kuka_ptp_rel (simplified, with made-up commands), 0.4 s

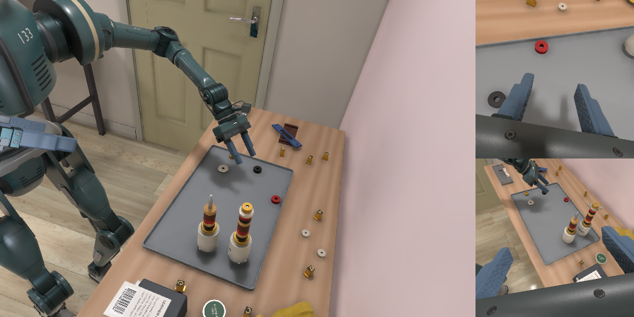R joints 58 46 -24 131 -86 79 -14, 378 -88 429, 31 77 -56, 94 -17 28, 110. L joints 13 71 -29 104 -120 34 12, 516 383 125, 70 -20 -69, -26 -96 1, 51. Torso joints 413. Base. Camera 804 -300 758, -31 69 -66, 86 49 10

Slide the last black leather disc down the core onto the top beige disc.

L: PTP_REL {A1 -2.18, A2 -0.42, A3 -0.14, A4 -11.25, A5 4.60, A6 -6.15, A7 -4.29}
